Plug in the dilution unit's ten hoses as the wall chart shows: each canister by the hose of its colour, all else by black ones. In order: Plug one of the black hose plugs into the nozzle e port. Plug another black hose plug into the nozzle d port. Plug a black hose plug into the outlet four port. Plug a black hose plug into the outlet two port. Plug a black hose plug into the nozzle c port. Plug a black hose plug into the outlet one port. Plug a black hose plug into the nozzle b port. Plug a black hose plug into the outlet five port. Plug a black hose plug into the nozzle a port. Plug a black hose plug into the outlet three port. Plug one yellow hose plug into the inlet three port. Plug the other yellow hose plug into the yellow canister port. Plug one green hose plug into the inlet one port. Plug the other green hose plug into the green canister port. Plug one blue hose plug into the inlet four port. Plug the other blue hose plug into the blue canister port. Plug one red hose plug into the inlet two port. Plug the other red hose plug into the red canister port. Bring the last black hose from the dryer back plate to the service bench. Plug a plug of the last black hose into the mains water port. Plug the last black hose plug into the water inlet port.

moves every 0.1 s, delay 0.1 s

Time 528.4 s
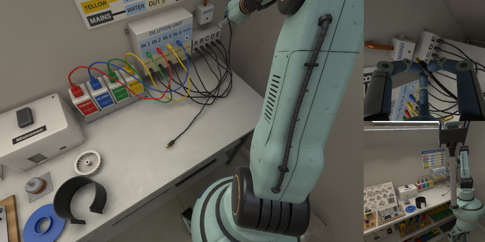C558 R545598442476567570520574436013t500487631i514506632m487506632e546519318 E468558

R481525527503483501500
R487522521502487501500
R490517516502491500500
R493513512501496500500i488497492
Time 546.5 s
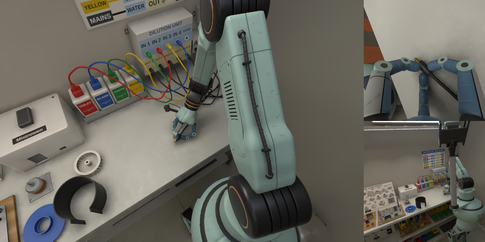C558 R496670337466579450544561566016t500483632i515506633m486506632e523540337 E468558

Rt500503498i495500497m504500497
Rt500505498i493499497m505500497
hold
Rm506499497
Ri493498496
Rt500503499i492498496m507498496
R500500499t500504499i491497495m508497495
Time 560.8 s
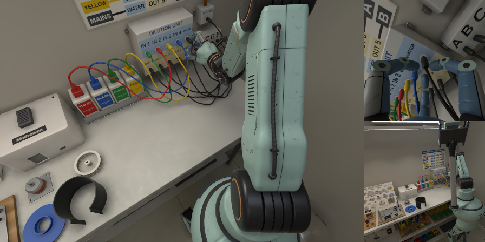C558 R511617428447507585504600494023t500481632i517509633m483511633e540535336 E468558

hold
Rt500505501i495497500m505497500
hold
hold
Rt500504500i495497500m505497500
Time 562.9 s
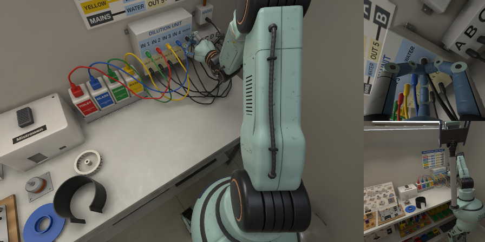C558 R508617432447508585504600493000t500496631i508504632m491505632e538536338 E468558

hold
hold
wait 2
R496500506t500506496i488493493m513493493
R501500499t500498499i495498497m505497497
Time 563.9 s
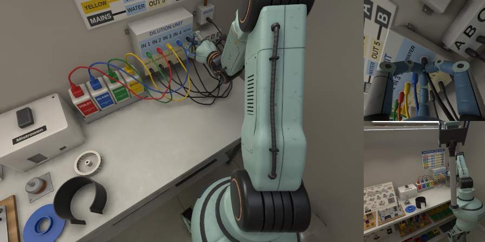C558 R510617430447507585504600494011t500486633i511506632m488506632e540535336 E468558

R503498495i504502500m497502500
R503495494i501500500
R506487490
R510477485
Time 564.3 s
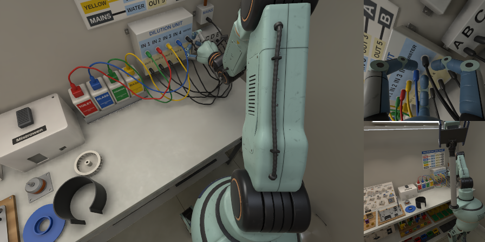C558 R512616427447507585504600494028t500478633i519511633m481511633e540534335 E468558

R514469480
R517464477
R518461476
R518461477
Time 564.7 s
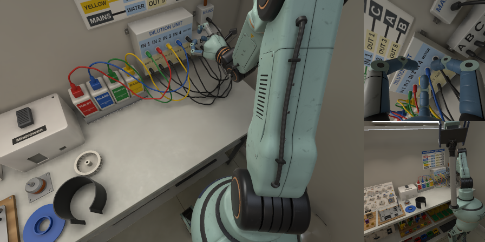C558 R517603419448507585504600494028t500478633i519511632m481511633e543523323 E468558

R519462479
R517465481
R514471484
R511478488
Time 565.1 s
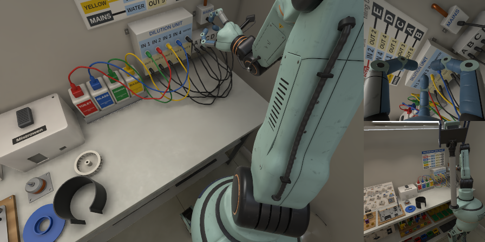C558 R525586409447508585504600494028t500478633i519511632m481511633e545512306 E468558

R506488494
R502496499
hold
hold
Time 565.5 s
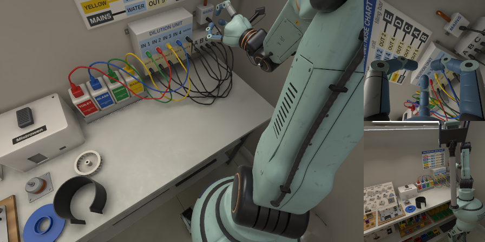C558 R529580406447508585504600494028t500478633i519511632m481511633e545509300 E468558

hold
hold
hold
hold
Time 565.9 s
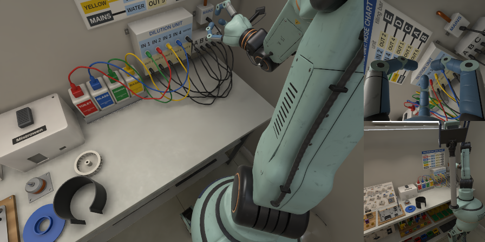C558 R529580406447507585504600494028t500478633i519511632m481511633e545509300 E468558

hold
hold
hold
hold
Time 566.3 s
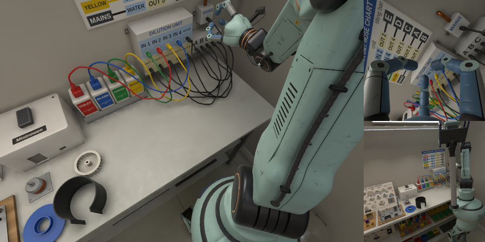C558 R529580406447507585504600494028t500478633i519511632m481511633e545509300 E468558

done
